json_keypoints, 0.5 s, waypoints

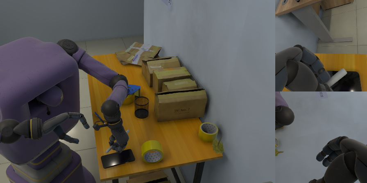R 546 -144 373, 72 33 -61, 10 82 56, 39, tips 17 13 106, 26 68 106, 7 68 106. L 518 58 101, -37 1 -93, -93 3 37, 2, tips 15 -16 107, 26 -34 97, 7 -34 97. Camera 1017 -539 940, -44 69 -57, 85 53 -1
{"right": {"points": [460.0, -183.7, 446.7, 543.0, -168.7, 356.3, 549.2, -119.9, 389.7], "thumb": [16.6, 12.8, 105.5], "index": [26.3, 67.9, 106.5], "middle": [7.2, 67.9, 106.5]}, "left": {"points": [562.4, 57.2, 212.2, 507.8, 58.6, 104.7, 528.7, 58.0, 96.5], "thumb": [15.1, -16.4, 107.2], "index": [26.3, -34.5, 96.9], "middle": [7.2, -34.5, 96.9]}}

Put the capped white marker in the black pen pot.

{"right": {"points": [461.4, -183.7, 511.1, 544.2, -168.8, 420.6, 550.5, -120.1, 453.8], "thumb": [16.6, 12.9, 105.5], "index": [26.3, 67.8, 106.5], "middle": [7.2, 68.6, 106.5]}, "left": {"points": [562.5, 57.2, 277.2, 509.1, 58.6, 169.2, 527.7, 58.1, 161.9], "thumb": [14.2, -40.2, 101.8], "index": [26.3, -31.4, 94.1], "middle": [7.2, -24.6, 89.6]}}
